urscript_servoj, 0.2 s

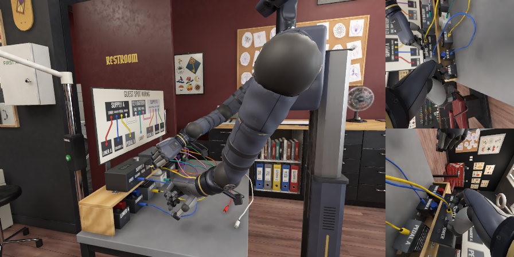R joints 48 3 -85 79 3 -36 -2, 538 188 156, 73 5 -68, 1 100 9, 3, tips 17 33 107, 18 58 109, 7 44 66, -10 41 59, -22 41 54. L joints 39 77 -104 111 -58 -41 75, 406 375 92, 61 40 -68, -60 80 -7, 8, tips 18 -30 107, 18 -64 108, 7 -43 74, -10 -40 66, -21 -39 59. Torso joints 853. Base. Camera 180 901 435, 26 -95 -16, -96 -26 -3
servoj([0.8412, 0.0556, -1.4848, 1.3843, 0.0521, -0.6302, -0.0359]) # right
rq_move(247) # right
set_thumb([0.017, 0.033, 0.107]) # right
set_index([0.018, 0.058, 0.109]) # right
set_middle([0.007, 0.044, 0.066]) # right
set_ring([-0.010, 0.041, 0.059]) # right
set_little([-0.022, 0.041, 0.054]) # right
servoj([0.6817, 1.3399, -1.8198, 1.9334, -1.0196, -0.7202, 1.3147]) # left
rq_move(234) # left
set_thumb([0.018, -0.030, 0.107]) # left
set_index([0.018, -0.064, 0.108]) # left
set_middle([0.007, -0.043, 0.074]) # left
set_ring([-0.010, -0.040, 0.066]) # left
set_little([-0.021, -0.039, 0.059]) # left
set_torso([0.853])
set_base([0.000, 0.000, 0.0000])

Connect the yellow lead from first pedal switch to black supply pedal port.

servoj([0.8413, 0.0551, -1.4847, 1.3819, 0.0525, -0.6282, -0.0360]) # right
rq_move(255) # right
set_thumb([0.017, 0.037, 0.105]) # right
set_index([0.019, 0.054, 0.106]) # right
set_middle([0.007, 0.044, 0.067]) # right
set_ring([-0.010, 0.042, 0.058]) # right
set_little([-0.022, 0.041, 0.053]) # right
servoj([0.6814, 1.3388, -1.8198, 1.9318, -1.0196, -0.7195, 1.3144]) # left
rq_move(233) # left
set_thumb([0.017, -0.031, 0.107]) # left
set_base([0.000, 0.000, 0.0001])
